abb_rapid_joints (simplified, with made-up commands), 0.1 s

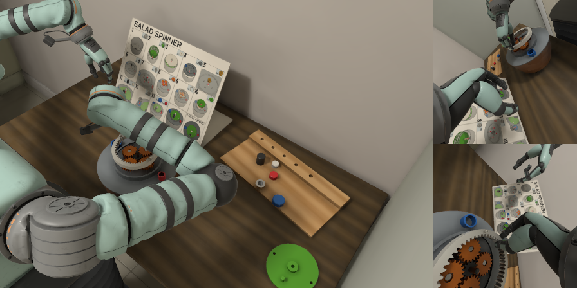R joints 72 32 -55 129 83 -121 86, 401 5 189, 19 -18 -97, 71 71 0, 0, tips 13 29 105, 14 46 106, 6 38 52. L joints 62 72 -40 106 134 -85 -11, 465 207 226, 0 0 -100, -17 99 0, 24, tips 13 -14 104, 13 -64 105, 6 -36 62. Torso joints 242. Base. Camera -8 -572 878, 54 40 -74, 62 -78 3
T_ROB_R: MoveAbsJ [71.5,31.8,-55.4,128.5,82.7,-121.1,86.0], v10, fine, tool0;
T_ROB_R: g_MoveTo 0.3;
T_ROB_R: Set_thumb [13.1,29.3,104.6];
T_ROB_R: Set_index [14.3,46.3,105.8];
T_ROB_R: Set_middle [5.7,38.1,52.2];
T_ROB_L: MoveAbsJ [61.5,72.0,-39.5,106.1,134.4,-85.0,-11.4], v10, fine, tool0;
T_ROB_L: g_MoveTo 23.7;
T_ROB_L: Set_thumb [12.9,-13.9,104.5];
T_ROB_L: Set_index [13.0,-64.3,104.9];
T_ROB_L: Set_middle [5.6,-36.1,62.4];
Set_torso [242.0];
Set_base [0.0,0.0,0.0];

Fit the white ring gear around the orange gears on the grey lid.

T_ROB_R: MoveAbsJ [71.1,32.0,-55.6,129.0,82.1,-121.2,86.4], v20, fine, tool0;
T_ROB_R: g_MoveTo 0.0;
T_ROB_R: Set_thumb [13.8,40.8,100.3];
T_ROB_R: Set_index [15.6,36.2,102.3];
T_ROB_L: g_MoveTo 24.2;
T_ROB_L: Set_thumb [12.7,-13.1,104.7];
T_ROB_L: Set_index [13.0,-64.9,104.9];
T_ROB_L: Set_middle [5.6,-36.2,62.5];
Set_base [0.0,0.1,0.0];
